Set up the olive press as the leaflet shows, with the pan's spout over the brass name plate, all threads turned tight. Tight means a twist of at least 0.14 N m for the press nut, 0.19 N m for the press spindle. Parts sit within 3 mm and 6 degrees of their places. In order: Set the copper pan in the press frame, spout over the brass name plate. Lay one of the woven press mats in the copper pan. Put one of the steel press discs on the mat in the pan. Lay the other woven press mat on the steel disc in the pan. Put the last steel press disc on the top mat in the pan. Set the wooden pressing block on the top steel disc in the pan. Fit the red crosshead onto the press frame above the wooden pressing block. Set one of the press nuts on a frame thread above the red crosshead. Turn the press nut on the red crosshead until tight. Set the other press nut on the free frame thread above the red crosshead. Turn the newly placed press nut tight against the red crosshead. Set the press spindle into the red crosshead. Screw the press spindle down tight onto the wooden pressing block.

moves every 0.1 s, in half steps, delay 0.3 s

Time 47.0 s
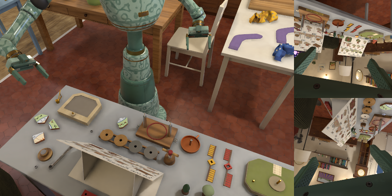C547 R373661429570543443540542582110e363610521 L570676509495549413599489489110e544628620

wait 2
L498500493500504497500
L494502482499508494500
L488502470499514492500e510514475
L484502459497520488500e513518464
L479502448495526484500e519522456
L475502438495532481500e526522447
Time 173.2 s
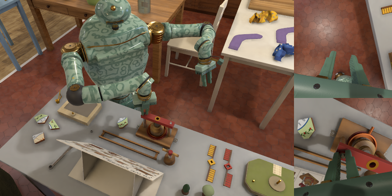C547 R494716424500600500600500509012e424661407 L579704465521594474421501438030e586668548

R500500503500608500500
R500500503500608500500
R500500503500608500500
R500500503500608500500
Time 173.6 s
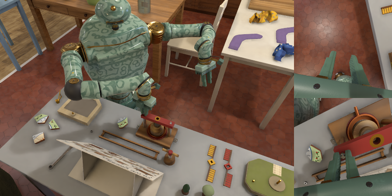C547 R494716424500600500576500435012e424654408 L579704465521594474421501438030e586668548

R500500503500610500500
R500500503500608500500
R500500503500608500500
R500500503498608499500
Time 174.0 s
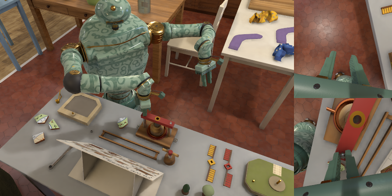C547 R493716425500600500495500400012e425643410 L579704465521594474421501438030e586668548

R500500503498608499500
R499500502500608500500
R499498502500608500500
R499498502500602500500e509474517
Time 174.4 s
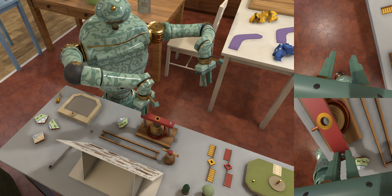C547 R493716425500600500431500427012e427637413 L579704465521594474421501438030e586668548

R499498502500564500500
hold
hold
hold
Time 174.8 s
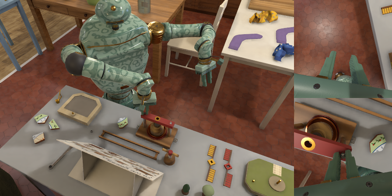C547 R494716425500600500400500497012e429629418 L580704465521594474421501438030e586668548

R499498502500500500512
hold
hold
hold
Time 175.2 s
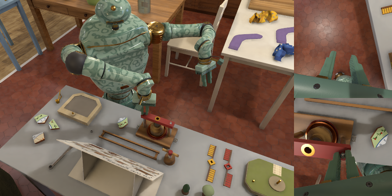C547 R494716425500600501400500507012e429629418 L580704465521594474421501438030e586668548

R500500500500476500500
R500500500500432500500
R500500500500402500500
R500500500500394500500
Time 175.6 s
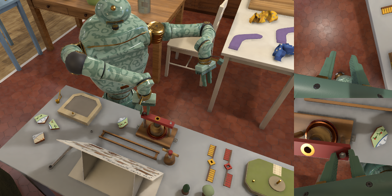C547 R494716425500600501400500501024e429630418 L580704465521594474421500438030e586668548

R500500500500392500500
R499500502500392500500
R497500500500392500500
R499500502500392500500
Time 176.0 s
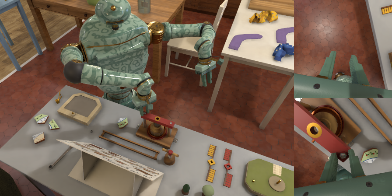C547 R494716425500600501420500440024e427636414 L579704465521594474421500438030e586668548

R500500500500392500500
R500500500500392500500
R500500500500390500500
R499500502500392500500
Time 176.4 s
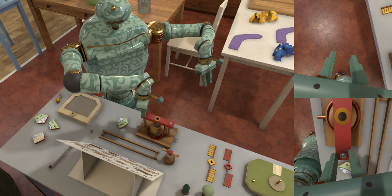C547 R493716425500600501488501401024e424645410 L579704465521594474421500438030e586668548

R499500502500392500500
R499498502499392502500
R500498500498392499500
R500500500500392500500
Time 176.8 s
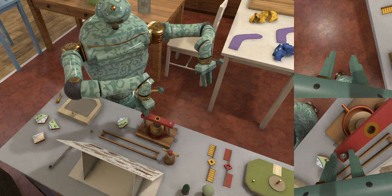C547 R494716425500600501571501430024e423656407 L580704465521594474421500438030e586668548

R499500502500392500500
R500500503500392500500
R499500502500390500500
R499500502500392500500
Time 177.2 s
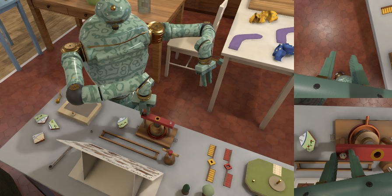C547 R494716424500600501600500492024e423662407 L579704465521594474421501438030e586668548

R500500500500392500500
R500498500500392500500e505544506
R499498502500392500500
R499500502500392500500
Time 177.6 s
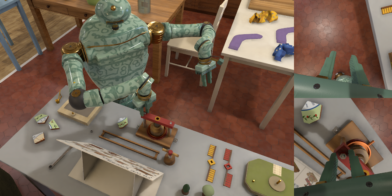C547 R494716424500600501575500567024e424670407 L579704465521594474421500438030e586668548

R499500502500392500500
R500500500501392498500
R500500500500416500500e504516505
R500500500500458500500
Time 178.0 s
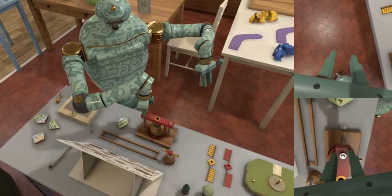C547 R494716424500600500504500600024e426678409 L579704465521594474421500438030e586668548

hold
hold
R499498502500502500484
hold
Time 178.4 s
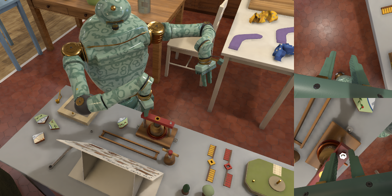C547 R494716424500600501456500590024e426682410 L580704465521594474421500438030e586668548

hold
hold
R499500502500508500500
R499500502500544500496
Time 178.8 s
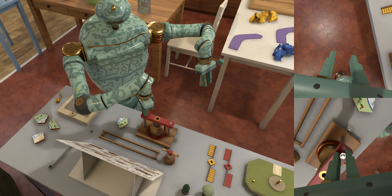C547 R494716424500600501457499590012e426682410 L580704465521594474421501438030e586668548

R499500502500586500500
R499500502499606502500
R499500502499610502500
R499500502500610500500e495464494
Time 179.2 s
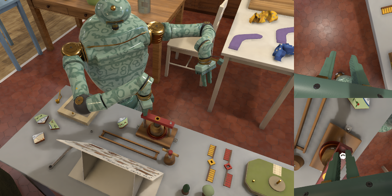C547 R494716424500600501477499597012e426681410 L579704465521594474421501438030e586668548

R499500502500610500500
R499500502500610500500
R499500502500610500500
R499502502500608500500
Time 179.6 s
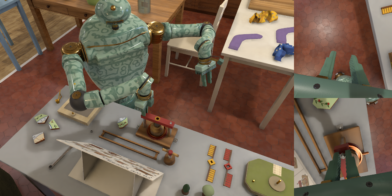C547 R494716424501600500563499577012e424671407 L579704465521594474421501438030e586668548

R499502502500608500500
R499502502500610500500
R499502502502610501500
R499502502502610501500
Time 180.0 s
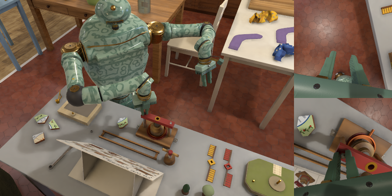C547 R494716424501600500598499517012e423664407 L579704465521594474421501438030e586668548

R499502502500610500500
R499502502500608500500
R499502502500608500500
R499502502500610500500
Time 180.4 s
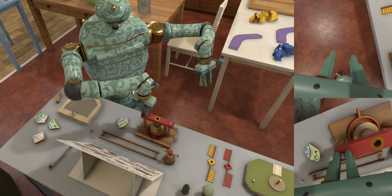C547 R494716424501600500573500432012e424653408 L579704465521594474421501438030e586668548

R499500502500610500500
R499500502500608500500
R499500502500608500500
R499500502500610500500
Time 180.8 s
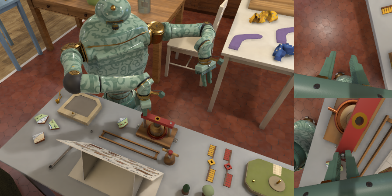C547 R494716425501600500511500401012e424647409 L579704465521594474421501438030e586668548

R499500502500610500500
R499500502500610500500
R499500502501604498500
R499500502501566498500
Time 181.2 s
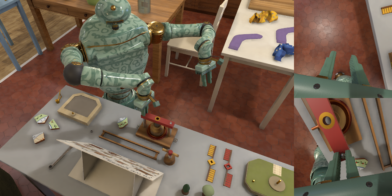C547 R494716425500600500436500423012e426638413 L579704465521594474421501438030e586668548

R500500500500526500500
hold
hold
R498500499498500499510
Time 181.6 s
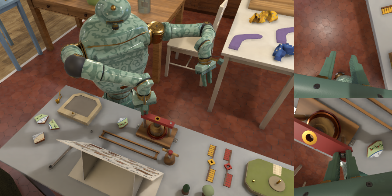C547 R494716425500600501404501471013e428631416 L580704465521594474421500438030e586668548

hold
hold
hold
hold
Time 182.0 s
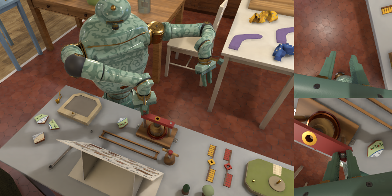C547 R493716425500600500404500472023e428631416 L580704465521594474421500438030e586668548

hold
R496476502
R489456501500498500500
R464458500500486500500
R438476498502472501500
R424504494502466501500
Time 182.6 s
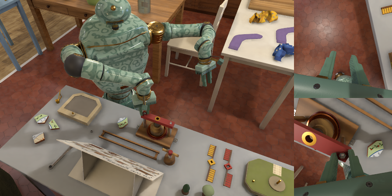C547 R493715425501600500404501472023e427630417 L580704465521594474421501438030e586668548

R417526493499464502500
R414538494499462502500
R414540494500462503500
R415542492502464501500
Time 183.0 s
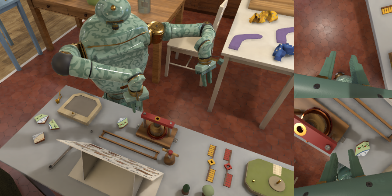C547 R482710424501600500410501457023e415628414 L579704465521594473421500438030e586668548

R415542492502464501500
R414542494500464503500
R414542494499464502500
R415540495500464500500
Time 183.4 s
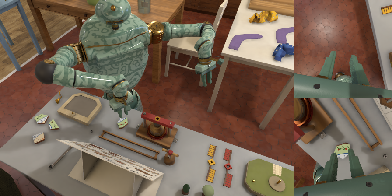C547 R464718423501600500425501434023e399634409 L580704465521594473421500438030e586668548

R415542495502464501500
R415542495500464503500e412554518
R415542495499464502500e405560527
R418538497499466502500e409556536
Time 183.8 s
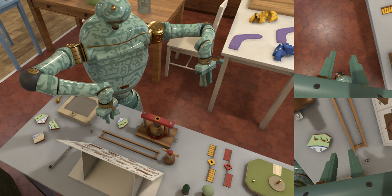C547 R444728421501600501449501414023e375646410 L579704465521594473421500438030e586668548

R426536498499468502500e420554541
R444526497500476500500e441538537
R461518498500484500500e463524527
R481510498
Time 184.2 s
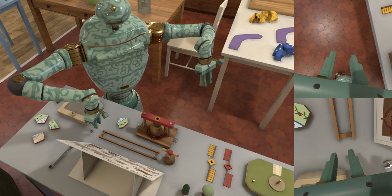C547 R426737420500600500473500404023e356659417 L579704465521594473421500438030e586668548

R493502499499498502500
hold
hold
R500522503
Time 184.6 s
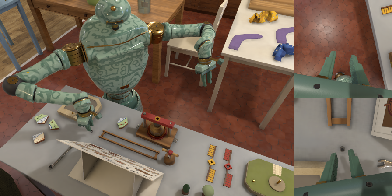C547 R419741419501600500483500402023e351662421 L579704465521594473421500438030e586668548

R501542506500502500500
R501546506
R500534503
R499518502
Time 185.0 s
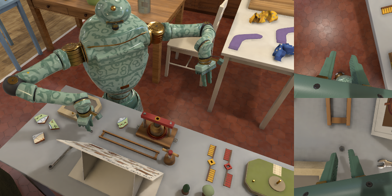C547 R419744420500600500483500402023e352664420 L579704465521594474421501438030e586668548

R499506502
hold
hold
R500498500500500500477
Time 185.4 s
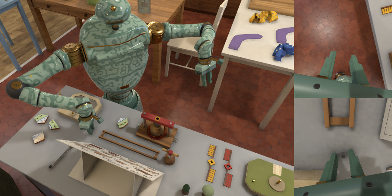C547 R419750420500600500482500402023e353666419 L579704465521594474421501438030e586668548

hold
hold
hold
R499496502
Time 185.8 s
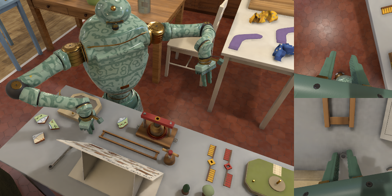C547 R419750420500600500482500402012e353666419 L579704465521594474421501438030e586668548

R500474500500490500500
R504452498500476500500
R518438494502452501500
R531436486502430501500
R543442480500414500500e536466477
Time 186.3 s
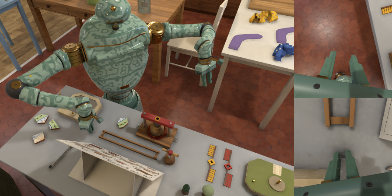C547 R419746420500600500487500401012e352664420 L579704465521594474421501438030e586668548

R550450478500406500500
R554452476500402500500
R555454475501402498500
R554454476501404498500
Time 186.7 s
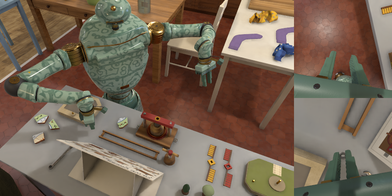C547 R426734417500600500540500408012e359657416 L579704465521594474421501438030e586668548

R554454476500402500500
R554454476498402499500
R554454476500402497500
R552454475501402498500
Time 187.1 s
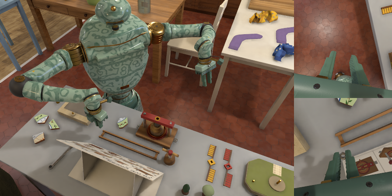C547 R438724411500600501591501458012e369654411 L579704465521594474421501438030e586668548

R552454475500404500500
R551454477498406499500
R547458478498412499500e547490491
R537468485500432500500e538492494
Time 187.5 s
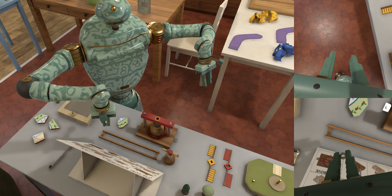C547 R448715407500600501598500521012e376653408 L579704465521594474421501438030e586668548

R525478491500454500500
R512488494501476498500
hold
R499498502498500499500
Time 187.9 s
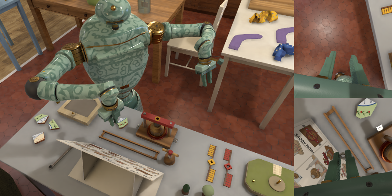C547 R459706402500600501565500576012e387652406 L580704465521594474421501438030e586668548

hold
hold
hold
B502506500
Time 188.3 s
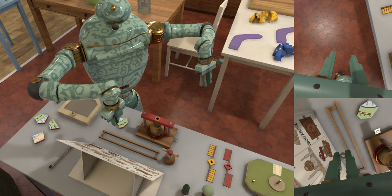C547 R460705401500600501559499580012e388652405 L579704465521594474421501438030e586668548

B506517500
B510529500
B514539500
B518548500
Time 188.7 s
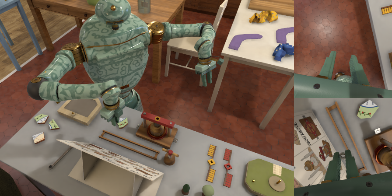C547 R461705401501600501560499580012e391652406 L581703465522594474421501438030e590668548

B520555500
B521559499
B522561499
B522561500
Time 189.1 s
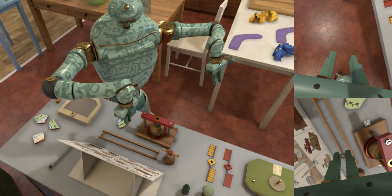C547 R477705403500600500560499580012e405652407 L597704467522594474421501438030e604668550

B521557500
B518551500
B515543500
B512533500
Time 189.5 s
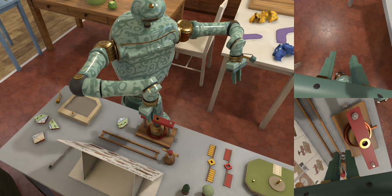C547 R504705406500600500560500580012e432652410 L624704469521594474421501438030e631668552

B508521500
R496500499
hold
hold
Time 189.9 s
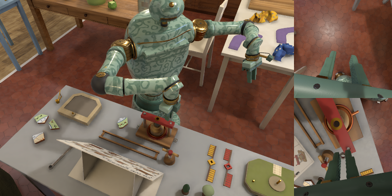C547 R524705408500600500560500580012e452652413 L644704472521594473421500438030e650668555

hold
hold
R499502502500494500500
R499506502500490500500
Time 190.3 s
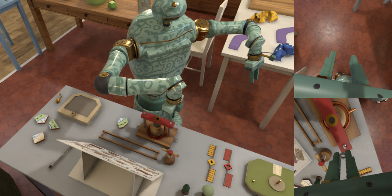C547 R526705408500600500560499580012e454652413 L646704472521594473421501438030e653668555

R500510503500486500500
R503512502500484500500
R502510504498486499500
R500504503498490499500
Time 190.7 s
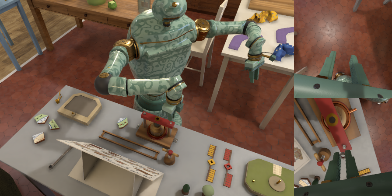C547 R526706409500600501557499582012e454653413 L646704472521594473421501438030e653668555

R499502502500494500500
hold
hold
hold
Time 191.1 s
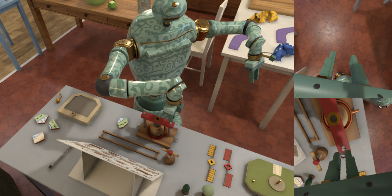C547 R526708409501600500548500588012e454655412 L646704472521594474421501438030e653668555

R500508503
R499516504
R498522503
R499520502
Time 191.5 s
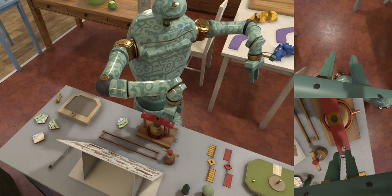C547 R526708409500600500547500588012e454655412 L646704472521594473421501438030e653668555

R499512502
hold
hold
R499502502
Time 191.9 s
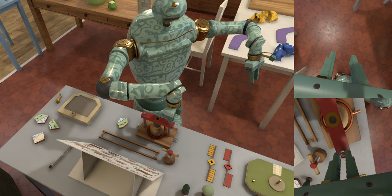C547 R526713409500600500547500588012e454658412 L646704472521594474421501438030e653668555

R499506502
R502508501
R502508501
R500508500
R499508502500506500500
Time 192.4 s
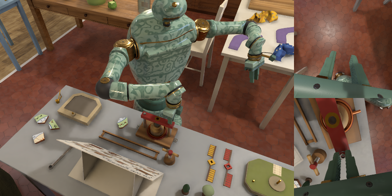C547 R526714410500600500547500588012e454659412 L646704472521594474421501438030e653668555

R500504503501544498500
R500504503501586498500
R500504503500606500500
R500504503500608500500
